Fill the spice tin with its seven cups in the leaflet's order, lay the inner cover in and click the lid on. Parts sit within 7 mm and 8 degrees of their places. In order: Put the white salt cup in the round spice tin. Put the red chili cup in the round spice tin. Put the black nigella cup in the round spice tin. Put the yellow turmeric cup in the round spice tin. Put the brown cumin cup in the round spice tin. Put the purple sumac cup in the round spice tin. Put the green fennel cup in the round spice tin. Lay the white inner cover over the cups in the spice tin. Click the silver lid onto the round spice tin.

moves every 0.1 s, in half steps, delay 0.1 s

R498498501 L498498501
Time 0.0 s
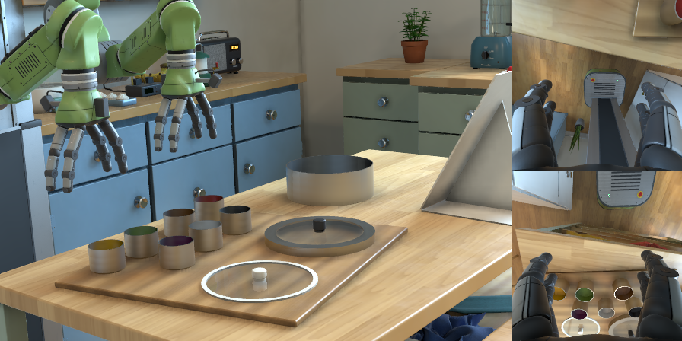C513 R423583611500600500549500587126t518426647i518574647m482574647r482426647e366548654 L461583686500600500451500413126t518574647i518426647m482426647r482574647e412547740

B503504501
B511512502
R502500504 B521524503
L510504507 B529534504
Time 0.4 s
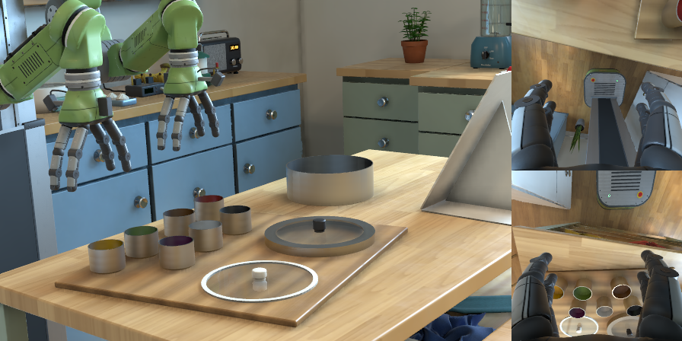C513 R426583612501600500549499587126t518426647i518574647m482574647r482426647e369548655 L463583687501600500451501413126t518574647i518426647m482426647r482574647e415546741

B535541506
B537543507
B535540506
B529533504
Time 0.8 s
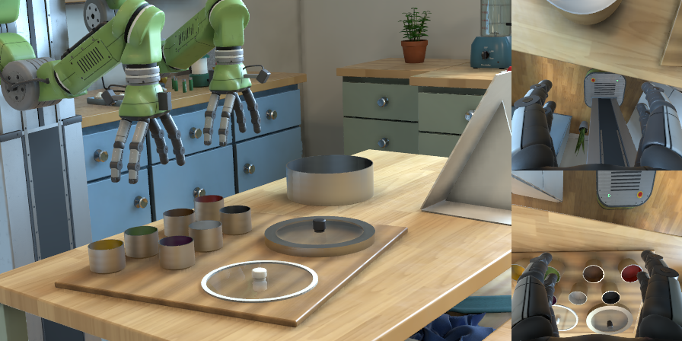C513 R452583623500600500547500588126t518426647i518574647m482574647r482426647e390548663 L488584698499600500453500412126t518574647i518426647m482426647r482574647e435547749

B520523503
B510512502
hold
hold
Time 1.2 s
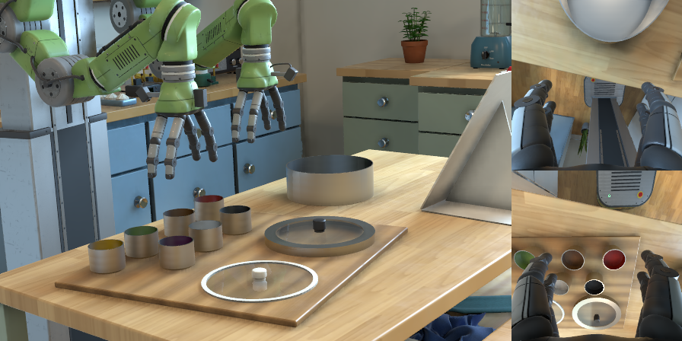C513 R463583627500600500546500589126t518426647i518574647m482574647r482426647e403548668 L498584702499600500454500411126t518574647i518426647m482426647r482574647e448546755

hold
hold
hold
hold
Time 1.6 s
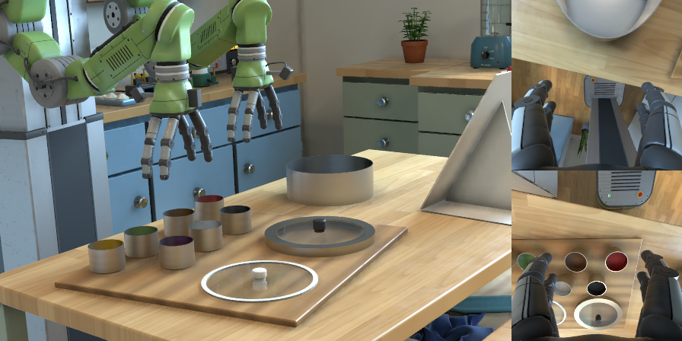C513 R462583626500600500547500589126t518426647i518574647m482574647r482426647e404548668 L497583702500600500454500411126t518574647i518426647m482426647r482574647e448547755

hold
hold
hold
hold
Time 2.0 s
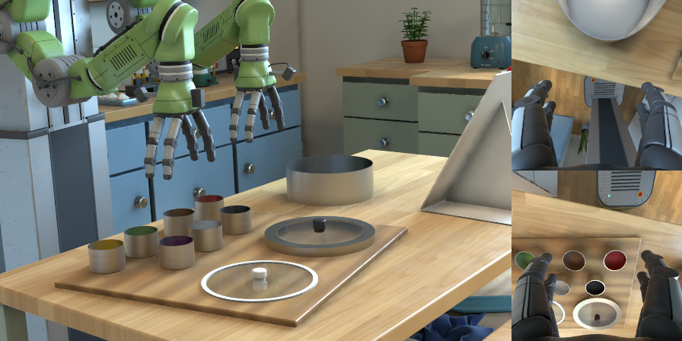C513 R463583627500600500546500589126t518426647i518574647m482574647r482426647e404548668 L498583702500600500454500411126t518574647i518426647m482426647r482574647e448547755

hold
hold
hold
hold
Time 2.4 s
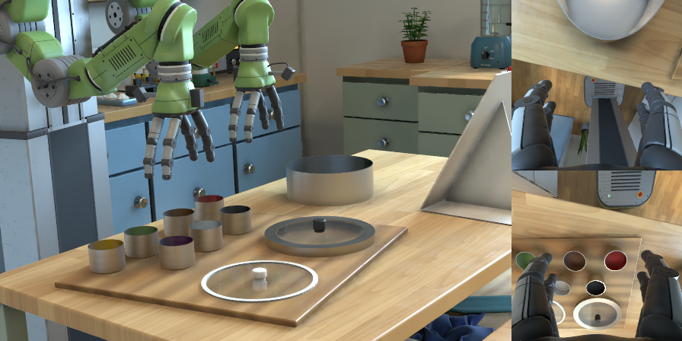C513 R463583626500600500546500589126t518426647i518574647m482574647r482426647e404548668 L498583702500600500454500411126t518574647i518426647m482426647r482574647e448547755

hold
hold
hold
hold
R517500499t500501500i500499500m500499500r500501500 L517500499500496500500
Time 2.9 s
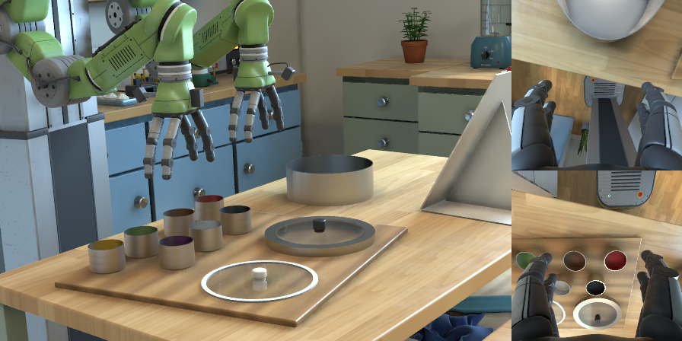C513 R462583626500600500546500589126t518426647i518574647m482574647r482426647e404548668 L497583702500600500454500411126t518574647i518426647m482426647r482574647e448547755

R538502497499500498500t500507500i500494500m500494500r500506500e528498484 L540500498500492500500
R560504493499502498500t500512500i500488500m500488500r500512500e541492478 L566498502500484500500
R580504489498502496500t500511500i500489500m500489500r500511500e553490472 L583498514500478500500e542490475
R594504490498502494500t500509499i500490499m500490499r500511499e563488470 L580500544499472498500e531492491
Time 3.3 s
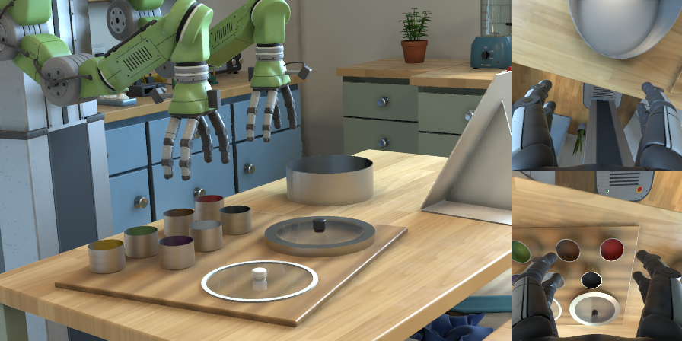C513 R470584626500600500547500588117t518433647i518567647m482567647r482433647e409548664 L506583702499600500460500409126t518574647i518426647m482426647r482574647e453546751

R598504490t500506500i500489500m500489500r500511500e570492470 L569500574499466498500
R596504491498502494500t500505500i500489500m500489500r500511500e572496471 L556498593499466498500
R595502487495502493500t500505500i500488500m500488500r500512500 L548496601501466497500
R585504474494502492500t500507500i500489497m500489497r500511497 L546498600502466499500
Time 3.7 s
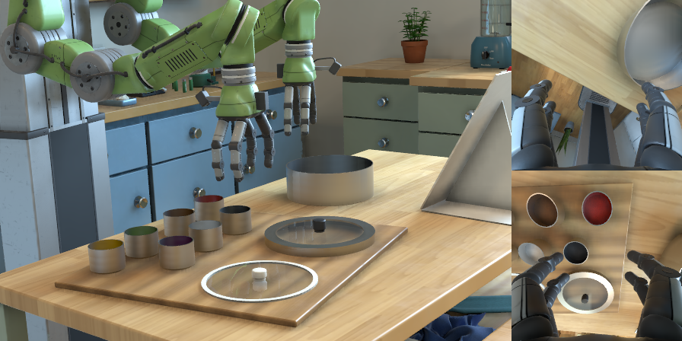C513 R494586622502600499548500588091t518444647i518551647m482551647r482449647e425545658 L523583718499600499485499401126t518574647i518426647m482426647r482574647e458545751

R564508457496504491500t500508500i500489492m500489492r500511492 L548498599502466499500
R505510446496504491500t500508500i500494495m500494495r500506495 L548498599502466499500
R446508441497502493500t500509497i500496495m500496495r500503495 L544498596502468499500
R414506443497502493500t500509493 L534498583502472499500e525490513
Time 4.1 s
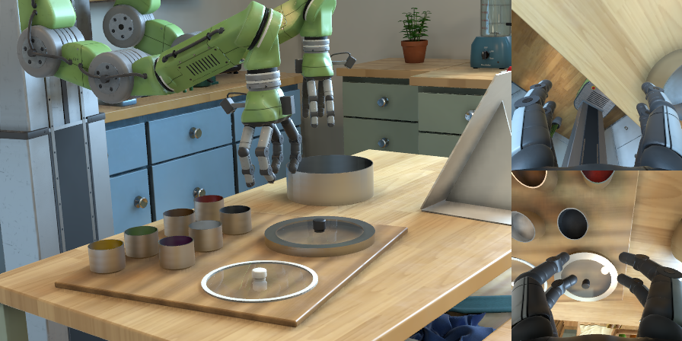C513 R502588613507600496550500586069t518454647i518539641m482539641r482461641e434545652 L534584739499600499511499401126t518574647i518426647m482426647r482574647e461545755

R408504449498502494500t500502500i500495498m500495498r500505498 L528498569503478497500e522490510
R415504454497502497500t500507502i500488497m500488497r500513497 L522498550503484497500
R424508457497502499500t500502496i500501500m500501500r500499500 L514500533502488499500
R438506462497502499500t500506497i500496499m500496499r500504499 L510500518
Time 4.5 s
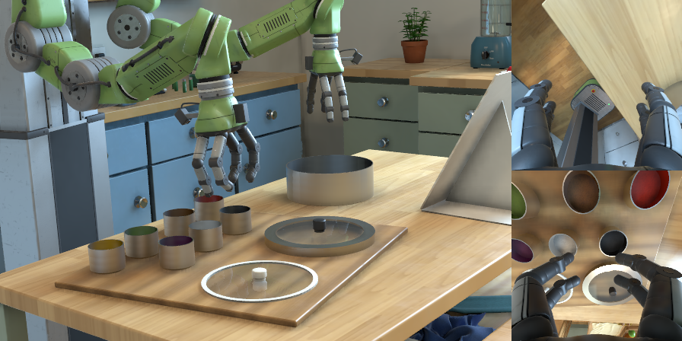C513 R485588603510599494551499586058t518460645i518534638m482534638r482466638e422549653 L539583752500600500525500403126t518574647i518426647m482426647r482574647e466543758

R447504468t500498496i500507501m500507501r500493501
R455504476500502500500t500498498
R461502480499502498500
R472500486
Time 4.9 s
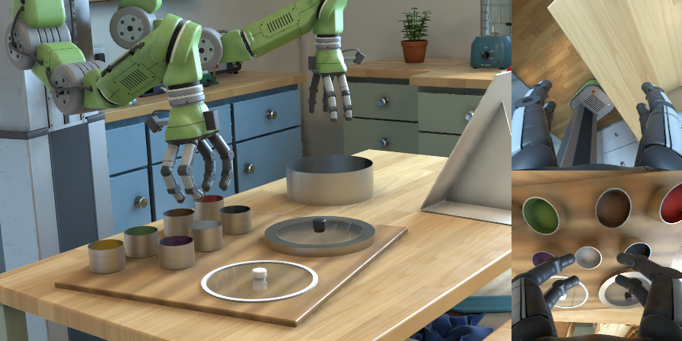C513 R474590596512599494552499585057t518462640i518536638m482536638r482464638e416550653 L541584754499600500527500404126t518574647i518426647m482426647r482574647e467543758

R481500491
R489500496
R495500498
hold
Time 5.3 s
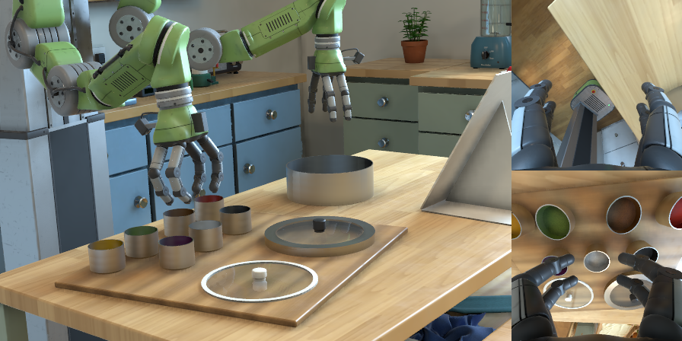C513 R469590593512599493553499585060t518462639i518538639m482538639r482462639e414551653 L541583754500600500527500404126t518574647i518426647m482426647r482574647e467543758

R498498501
hold
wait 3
L496498502
R498498501
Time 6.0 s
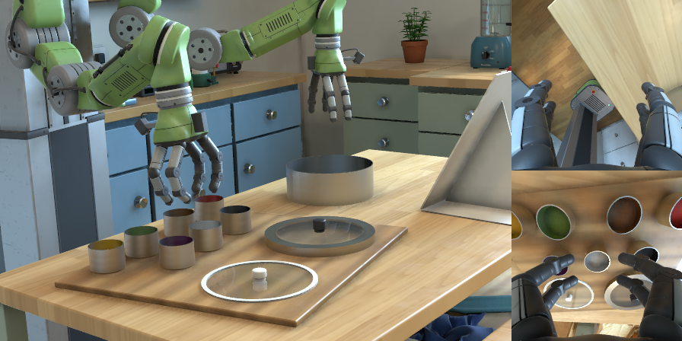C513 R469590593512599493553500585060t518462639i518538639m482538639r482462639e414551653 L541583754500600500527500404126t518574647i518426647m482426647r482574647e467543758

hold
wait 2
Rm500495503r500505503
hold
hold
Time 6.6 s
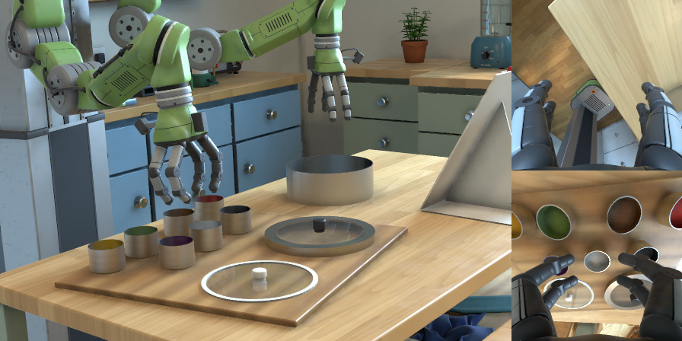C513 R469590593512599493553500585060t518462639i518538639m482537639r482463639e414551653 L540583754500600500527500404126t518574647i518426647m482426647r482574647e467543758

Rm500498502r500501502
Rm500500502r500499502
Rm500502502
Rm500503502r500498502
Rm500503502r500497502
Rm500503502r500497502
Rm500503502r500497502
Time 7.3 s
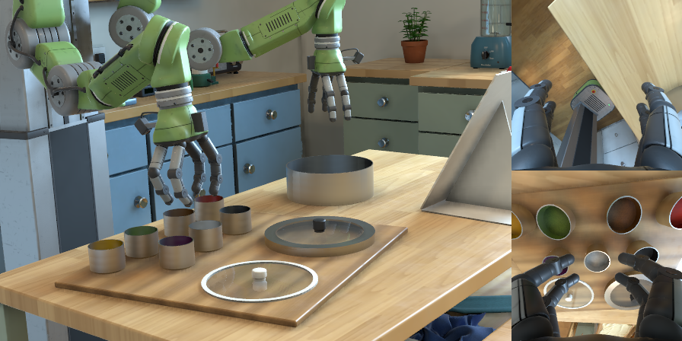C513 R469590593512599493553500585060t518462639i518538639m482537645r482463645e414551653 L540583754500600500527500404126t518574647i518426647m482426647r482574647e467543758

Rm500504502r500496502
hold
R498500501
R498508501
R500520500
R502536499
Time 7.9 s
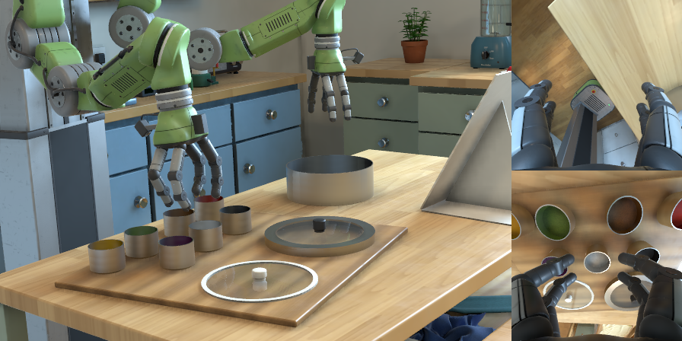C513 R469591593512599493553500585060t518462639i518538639m482541647r482459647e414551653 L540583754500600500527500404126t518574647i518426647m482426647r482574647e467543758

R503546501
R500542500
R500530500
R498520501
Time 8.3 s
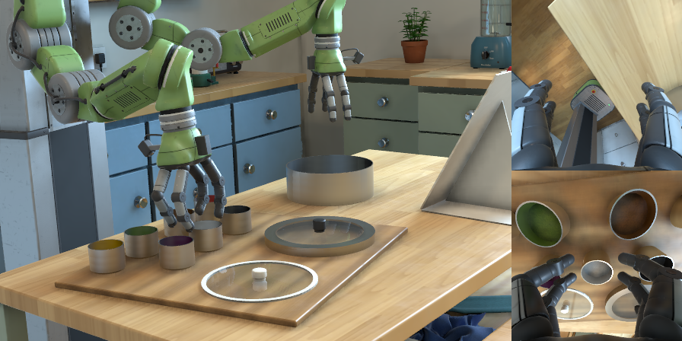C513 R470600593512599493553500585060t518462639i518538639m482541647r482459647e413554654 L540583754500600500527500404126t518574647i518426647m482426647r482574647e467543758

R496514502
R496508502
hold
hold
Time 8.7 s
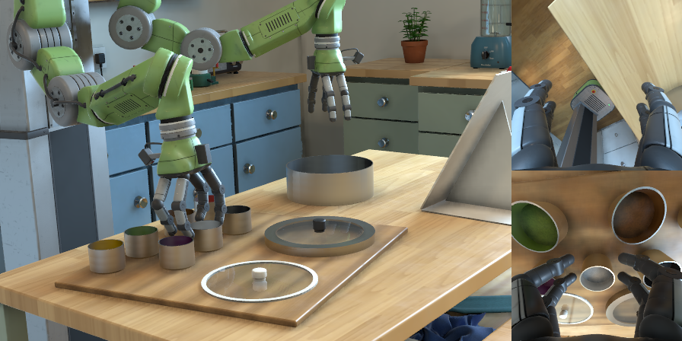C513 R470603593512599493553500585060t518462639i518538639m482541647r482459647e413556654 L540583754500600500527500404126t518574647i518426647m482426647r482574647e467543758

R498500501m500491500r500509500
Rm500490500r500510500
Rm500490500r500510500
Rm500491500r500509500
Rm500490500r500509500
hold
